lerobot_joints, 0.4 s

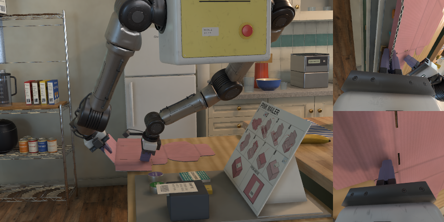R joints 45 -4 -100 62 27 -54 8, 451 127 21, 37 17 -91, 92 -17 34, 0. L joints 20 19 -9 61 62 -74 -17, 530 271 48, 16 -62 -77, -14 -79 60, 3. Torso joints 575. Base. Camera -1168 486 506, 95 -27 -17, -28 -96 -3
{"right_j1.pos": 45.3, "right_j2.pos": -3.5, "right_j3.pos": -99.6, "right_j4.pos": 61.6, "right_j5.pos": 26.9, "right_j6.pos": -53.7, "right_j7.pos": 7.6, "right_grip.pos": 0, "left_j1.pos": 19.5, "left_j2.pos": 19.4, "left_j3.pos": -8.6, "left_j4.pos": 61.1, "left_j5.pos": 62.0, "left_j6.pos": -74.1, "left_j7.pos": -16.9, "left_grip.pos": 3, "t1.pos": 575.0, "forward.pos": 0.0, "left.pos": 0.0, "turn_left.pos": 0.0}

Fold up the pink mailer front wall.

{"right_j1.pos": 46.8, "right_j2.pos": 2.3, "right_j3.pos": -104.1, "right_j4.pos": 82.8, "right_j5.pos": 14.5, "right_j6.pos": -71.7, "right_j7.pos": 18.4, "right_grip.pos": 1, "left_j1.pos": 18.9, "left_j2.pos": 19.8, "left_j3.pos": -9.7, "left_j4.pos": 63.7, "left_j5.pos": 59.0, "left_j6.pos": -73.1, "left_j7.pos": -14.7, "left_grip.pos": 0, "t1.pos": 575.0, "forward.pos": 0.0, "left.pos": 0.1, "turn_left.pos": 0.0}
